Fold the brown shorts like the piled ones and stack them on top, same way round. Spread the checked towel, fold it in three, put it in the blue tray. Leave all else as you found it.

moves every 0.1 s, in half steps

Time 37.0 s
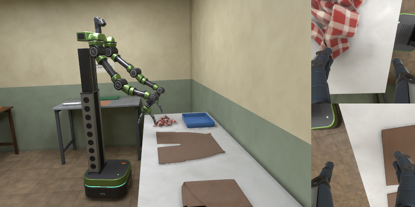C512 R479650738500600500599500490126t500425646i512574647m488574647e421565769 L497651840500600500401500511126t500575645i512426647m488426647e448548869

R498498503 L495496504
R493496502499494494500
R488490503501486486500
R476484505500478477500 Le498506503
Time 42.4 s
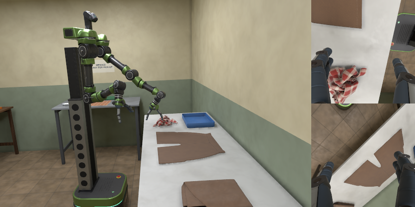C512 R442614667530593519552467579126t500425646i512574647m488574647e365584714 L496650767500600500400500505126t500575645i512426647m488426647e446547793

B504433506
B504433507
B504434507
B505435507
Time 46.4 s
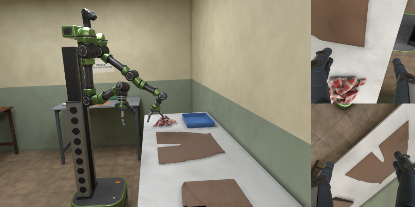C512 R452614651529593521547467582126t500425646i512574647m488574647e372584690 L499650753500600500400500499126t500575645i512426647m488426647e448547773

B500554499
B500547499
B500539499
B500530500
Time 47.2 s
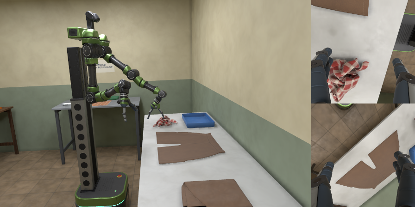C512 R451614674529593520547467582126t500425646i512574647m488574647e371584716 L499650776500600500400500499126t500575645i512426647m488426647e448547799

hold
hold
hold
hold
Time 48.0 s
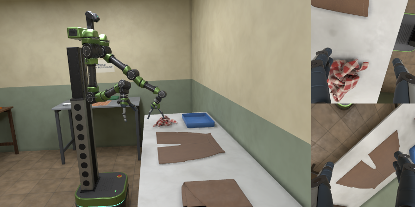C512 R451615674529593521547467582126t500425646i512574647m488574647e371584716 L499650776500600500400500499126t500575645i512426647m488426647e448547799

R510500510501504496500t500502501i500498501m500498501 L501498506501494496500t500498501i500502501m500502501
R521500521503506490500t500508503i500494502m500494502 L500496513500488493500t500492503i500507502m500507502
R530500533504510485500t500504501i500498501m500498501 L501494518500484490500t500496501i500502501m500502501
R534500538505512484500t500511503i500492502m500492502 L501492521500482487500t500489504i500508503m500508503
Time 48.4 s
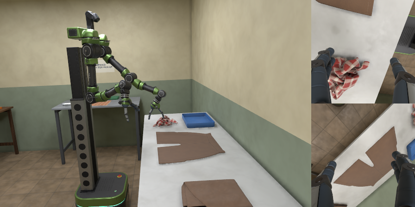C512 R455615677536591521549463579123t500430647i512570648m488570648e371584716 L500650777504600501400504492123t500570647i512430648m488430648e442555802

R537500541505514484500t500498498i500500499m500500499 L504494521501480486500t500501498i500500499m500500499
R540502543506514482500t500500498i500499499m500499499 L506494522501478486500t500500499i500501500m500501500
R541502546509514482500t500498497i500500498m500500498 L509494522501476486500t500492502i500507502m500507502
R541500551510516480500t500502499i500498499m500498499 L507494523501476486500t500499498i500501498m500501498
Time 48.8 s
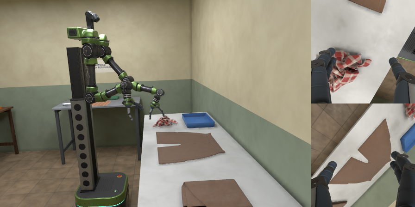C512 R463615685547586521551455573119t500432646i512568647m488568647e369584716 L502649781512599502403513479114t500565648i512434649m488434649e434563806

R542498554512518481500t500503499i500497499m500497499 L506494525501474486500
R540498560515520481500t500505500i500496500m500496500 L507494528500472487500t500503497
R538498562516520482500t500503500i500498500m500498500 L505492529500470487500t500499499i500501499m500501499
R536498565516520482500t500509502i500494501m500494501 L505492529500470487500t500497501
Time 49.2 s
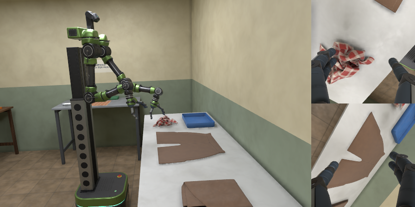C512 R471615695558578521554443562111t500436646i512564647m488564647e367584716 L503648786519598506409520463114t500565646i512434647m488434647e428568810

R534498568518522483500t500503500i500498500m500498500 L504492531500468487500t500486502i500511502m500511502
R531500571520522483500t500505501i500496501m500496501 L506492532500468487500t500496500i500505500m500505500
R529500575522524484500t500514501i500489502m500489502 L506490532500466487500i500504500m500504500
R526500575522524487500t500502499i500497499m500497499 L505490534498466489500t500500498i500502499m500502499
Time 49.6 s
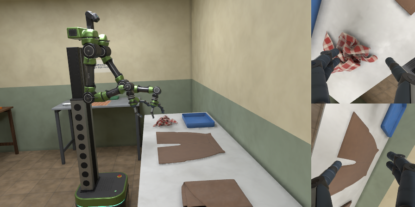C512 R477615707569570521556431547094t500446647i512557648m488557648e365583714 L505647791525596510420527446101t500560646i512441647m488441647e422572813

R520500576526526489500 L502490534497466490500t500500499i500500499m500500499
R516502578527526491500t500497498i500501498m500501498 L502490534497466490500t500490501i500507501m500507501
R511504581528528493500t500501500i500501500m500501500 L501490536497464490500t500499500i500500499m500500499
R507504583528528496500t500510501i500494501m500494501 L501490536497464490500t500490501i500508501m500508501
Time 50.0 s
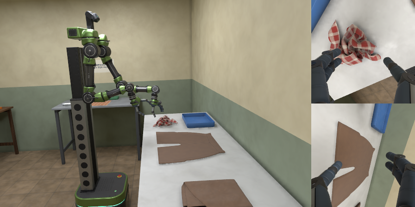C512 R480615721575563519558423526095t500445646i512557647m488557647e364583712 L506645798528595514436529429093t500555646i512445647m488445647e417575816

R501506581528528499500t500502500i500498500m500498500 L498490536496464492500t500500499i500501499m500501499
R496508582530528500500t500510500i500492500m500492500 L498490536495464494500t500495500i500504500m500504500
R490510583530528503500t500499499i500499499m500499499 L498490536494464495500t500486499i500512500m500512500
R487512583531530506500t500503500i500498500m500498500 L498490536494464495500t500500499i500501500m500501500
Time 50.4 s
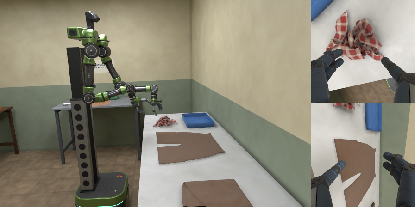C512 R480617736578560516561421501083t500452646i512551647m488551647e364583710 L506643804528594517454529416076t500545646i512452647m488452647e413577819

R481514581530530510500t500511499i500491500m500491500 L495490536494464495500t500492499i500507500m500507500
R476516582530530513500t500501500i500495500m500495500 L493490535494464498500t500504500i500500499m500500499
R467518580528530516500t500501500i500499500m500499500 L493490535491464498500t500501500i500501500m500501500
R462520579527528518500i500498500m500498500 L493490535493464500500t500501500i500502500m500502500
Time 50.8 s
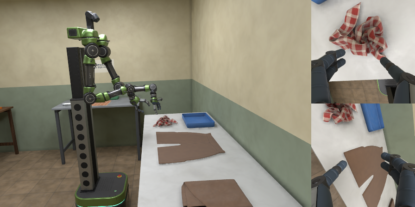C512 R476620750576564512565428476075t500455646i512547647m488547647e365583708 L505642810525595519474525407076t500547646i512454647m488454647e409579821

R458522579527528521500 L492492534493466500500
R455522576526528522500t500502500i500496500m500496500 L493490532492466501500t500497500i500504500m500504500
R449522574523528525500t500504500i500498500m500498500 L493490532490468500500t500493500i500505500m500505500
R443522572522528527500t500512499i500493500m500493500 L490492533490468503500t500497500i500503500m500503500
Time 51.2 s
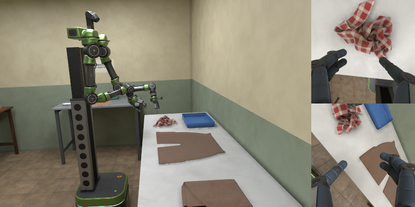C512 R467624764568573509568442454070t500457646i512544647m488544647e367584706 L504641816521596519494520402068t500543645i512458647m488458647e407579823

R437524570521528529500t500502500i500499500m500499500 L489492532490468503500t500494500i500505500m500505500
R434524568518528529500t500510499i500491499m500491499 L490492530490468503500t500487498i500511499m500511499
R432524564516526532500t500498500i500498500m500498500 L488492529489470504500t500497500i500502500m500502500
R428524561513524532500t500501500i500496500m500496500 L489492527489472504500t500491499i500507499m500507499
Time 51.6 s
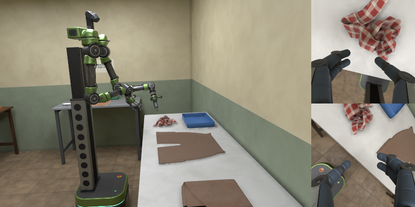C512 R456629776555583507567460437058t500463645i512538647m488538647e370584706 L502640822515598516512514402054t500535645i512464646m488464646e405580824

R426522557513524532500 L489492527489474504500t500504501i500499500m500499500
R426520554510522533500t500501500i500497500m500497500 L491492526491474506500t500500501
R424518550509522534500t500506499i500496499m500496499 L487494523491474506500t500503501i500500501m500500501
R424516548507520533500t500503500i500497500m500497500 L487494523491476506500t500499500i500500501m500500501
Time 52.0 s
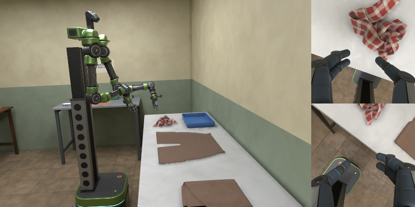C512 R442633785538592505563478426053t500465645i512535646m488535646e372584707 L500639826510599512528508404054t500536646i512464647m488464647e404580826

R422514544505520534500t500506499i500495499m500495499 L489494522491478506500t500494499i500504500m500504500
R423514539503518532500t500513498i500489499m500489499 L490494520491478506500t500496500
R427510537501518531500t500502500i500498500m500498500 L490494517491480506500t500495499i500505499m500505499
R430510532501516528500t500509498i500493499m500493499 L490494517491482506500t500488497i500511498m500511498
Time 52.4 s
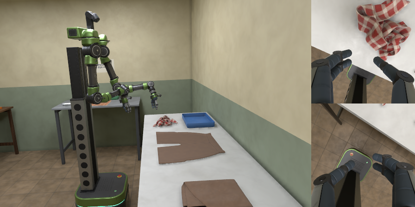C512 R429636792520598503557490419039t500473644i512529646m488529646e374584708 L498638830505600507540504408045t500531645i512468646m488468646e403580827

R431508528499516527500t500496502i500501501m500501501 L490494517491482506500t500498500i500502500m500502500
R433506525499514527500t500499502i500498501m500498501 L491494516491484506500t500491498i500506499m500506499
R439504521498514526500t500501500i500498500m500498500 L492494514492486507500t500503502i500500501m500500501
R445502519497512523500t500500501i500499500m500499500 L492496511494488505500t500496500i500504500m500504500
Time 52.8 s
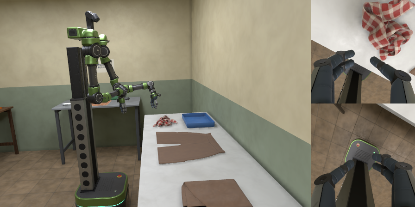C512 R417637797505600500551498414037t500473645i512527646m488527646e376584709 L497637832501600501548501412034t500525644i512474646m488474646e403580829

R463502512 Lt500504502i500499501m500499501
R481500505 L496498502
Rt500499500 L497498500500498500500
R497500498502500501500 Lt500502500
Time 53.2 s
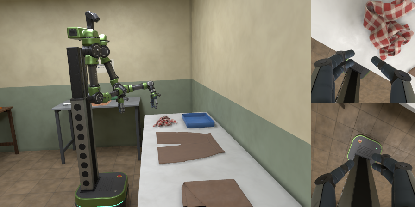C512 R414637798500600500549500413038t500472646i512527646m488527646e376584710 L497637833500600500551500414037t500527646i512473647m488473647e403580829

hold
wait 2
R498498499
R500498497 L497496498
hold
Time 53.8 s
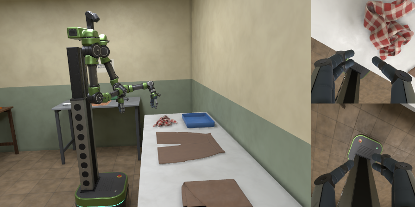C512 R414637798500600500549500413038t500472646i512527646m488527646e376584710 L496637833500600500551500414038t500528645i512473647m488473647e403580829

hold
hold
hold
B504501496
B511502489
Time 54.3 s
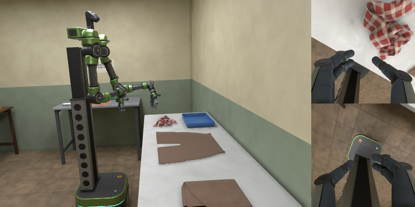C512 R414637798500600500549500413038t500472646i512527646m488527646e376584710 L497637833500600500551500414038t500528645i512473647m488473647e404581829

B520503481
B527503474
B535504467
B541505460
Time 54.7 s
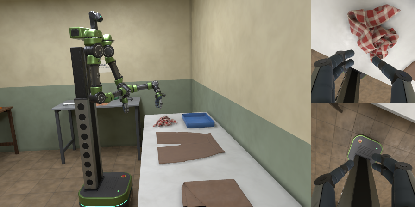C512 R427637795500600500542500409038t500472646i512527646m488527646e383584710 L512636823500600500544500410038t500528645i512473647m488473647e419580827

R502500497 B547506455
B551506450
B555506446
B557505444
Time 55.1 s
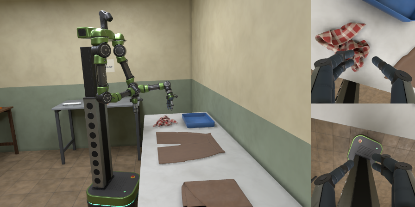C512 R453637786500600500528500404038t500472646i512527646m488527646e396584709 L541637802500600500530500405038t500528645i512473647m488473647e449580819

B559506443
B560506442
B559506442
B557505444
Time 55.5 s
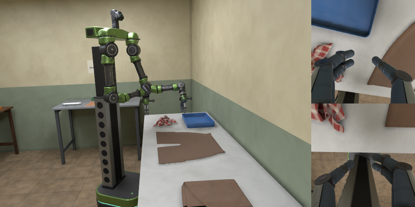C512 R480637771500600500511500401038t500472646i512527646m488527646e411584705 L570637772500600500513500401038t500528645i512473647m488473647e482580804

B554506447
B550506451
B545505456
B539504461
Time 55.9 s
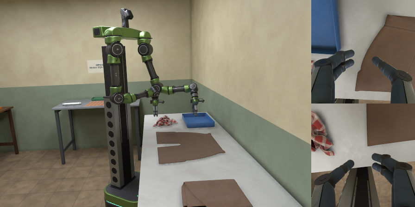C512 R501637755500600500496500400038t500472646i512527646m488527646e422584699 L590637742500600500498500400038t500528645i512473647m488473647e508581787

B533504468
B526504475
B518503482
B510501490
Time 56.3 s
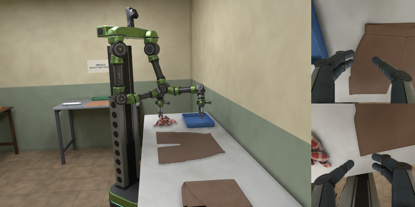C512 R512637745500600500488500401038t500472646i512527646m488527646e429584696 L599637724500600500490500400038t500528645i512473647m488473647e521581777

hold
hold
hold
hold
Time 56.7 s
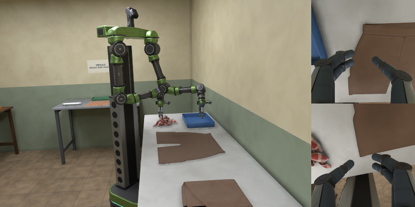C512 R511637744500600500488500401038t500472646i512527646m488527646e429584695 L599636724500600500490500401038t500528645i512473647m488473647e521581776

hold
hold
hold
hold
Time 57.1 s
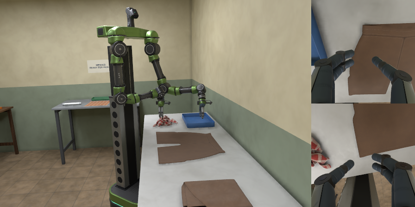C512 R512637744500600500488500401038t500472646i512527646m488527646e429584696 L600637723500600500490500401038t500528645i512473647m488473647e522580775

hold
hold
R497506500e502508501 L497506500e503506500
R500520500e502522501 L498520499e503520500
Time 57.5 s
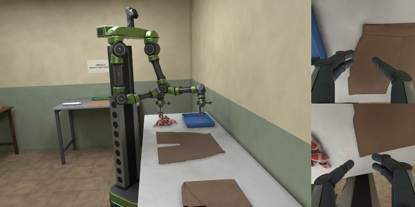C512 R512637744500600500488500401038t500472646i512527646m488527646e429584696 L599637724500600500490500401038t500528645i512473647m488473647e522581776

R500538500e502538501 L498538499e503538500
R498554499e500548500 L498552499e501548498
R497564500e500552500 L499562502e501552498
R497560500e500552500 L497558500e501552498
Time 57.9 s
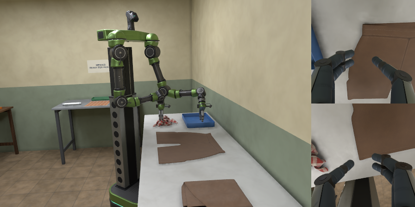C512 R512646744500600500488500401038t500472646i512527646m488527646e429592696 L599646723500600500490500401038t500528645i512473647m488473647e522588775

R497554500e500552500 L497552500e501552498
R497548500e500552500 L497548500e501552498
R497550500e500552500 L497550500e501552498
R497550500e500552500 L500548500e501552498
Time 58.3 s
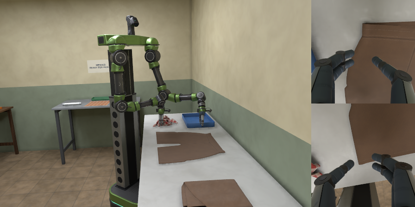C512 R512656744500600500488500401038t500472646i512527646m488527646e429601696 L599655723500600500490500401038t500528645i512473647m488473647e522597776

R497544500e502552501 L498544499e501552498
R498532499e502546501 L498532499e501546498
L497516500
hold
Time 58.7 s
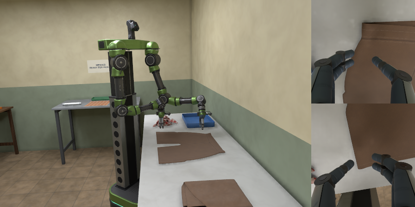C512 R512662744500600500488500401038t500472646i512527646m488527646e429609696 L599662723500600500490500401038t500528645i512473647m488473647e522605775

hold
hold
hold
R499506502 L498506499
R499514502 L498512499
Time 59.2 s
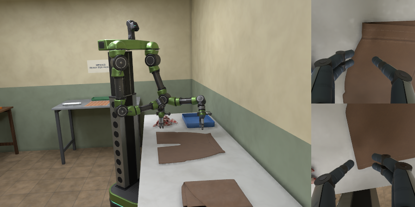C512 R512662744500600500488500401038t500472646i512527646m488527646e429609696 L599662723500600500490500401038t500528645i512473647m488473647e522605775

R496524502 L498524499
R496532502 L500532497
R496540502 L500540497
R496542502 L500542497
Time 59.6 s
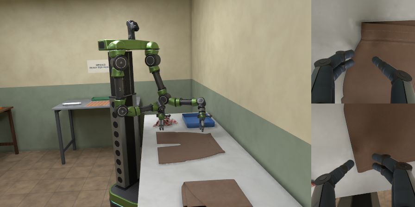C512 R512667744500600500488500401038t500472646i512527646m488527646e429609696 L599666723500600500490500401038t500528645i512473647m488473647e522605775

R497538500 L500538497
R497532500 L498532499
R499524502 L498524499
R497518500 L498518499
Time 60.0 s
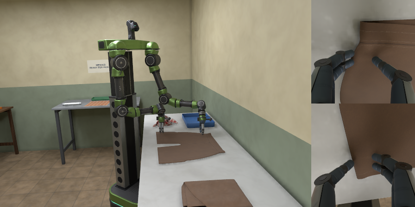C512 R512674744500600500488500401038t500472646i512527646m488527646e430609696 L600674723500600500490500401038t500528645i512473647m488473647e523605775

R497512500 L500512500
R497510500 L499508502
R497508500 L499506502
L497504500
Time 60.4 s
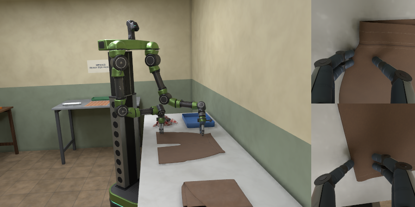C512 R512676744500600500488500401038t500472646i512527646m488527646e430609696 L600676723500600500490500401038t500528645i512473647m488473647e524605775

hold
R498502499
hold
Ri500500501m500500501
hold
Rt500502500i500498501m500498501
R498504499t500508498i500495499m500496499 L498504499t500494499i500505499m500505499
R497506498t500515495i500490497m500490497 L497504498t500486496i500511497m500511497
